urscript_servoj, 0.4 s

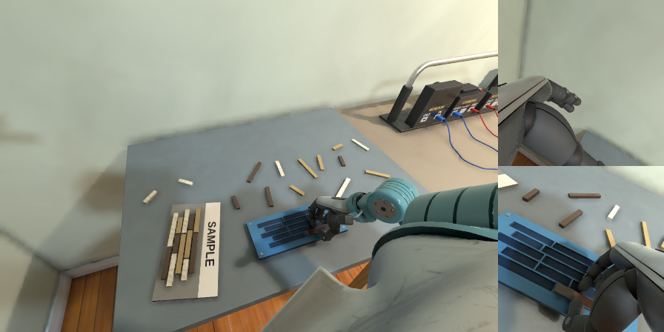R joints -49 29 36 135 48 -59 31, 234 -386 869, -2 36 -93, 89 -41 -18, 6, tips 17 31 107, 18 60 107, 6 45 63. L joints 102 34 -34 109 73 -97 110, 461 95 1432, 22 -83 -50, -94 -32 11, 96, tips 15 12 123, 21 -106 124, 4 -106 125. Torso joints 348. Base. Head -41 44. Camera 116 -53 1408, 54 -47 -70, -65 -76 0
servoj([-0.8604, 0.5097, 0.6291, 2.3628, 0.8446, -1.0344, 0.5425]) # right
rq_move(238) # right
set_thumb([0.017, 0.031, 0.107]) # right
set_index([0.018, 0.060, 0.107]) # right
set_middle([0.006, 0.045, 0.063]) # right
servoj([1.7838, 0.5871, -0.6000, 1.9033, 1.2803, -1.6878, 1.9243]) # left
rq_move(0) # left
set_thumb([0.015, 0.012, 0.123]) # left
set_index([0.021, -0.106, 0.124]) # left
set_middle([0.004, -0.106, 0.125]) # left
set_torso([0.348])
set_base([0.000, 0.000, 0.0000])
set_head([-0.7112, 0.7750])

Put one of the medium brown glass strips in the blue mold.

servoj([-0.8694, 0.5275, 0.6608, 2.3707, 0.8787, -1.0461, 0.5386]) # right
rq_move(223) # right
set_thumb([0.017, 0.029, 0.107]) # right
set_index([0.017, 0.070, 0.109]) # right
set_middle([0.006, 0.043, 0.070]) # right
set_base([0.000, 0.000, -0.0005])
set_head([-0.7095, 0.7750])
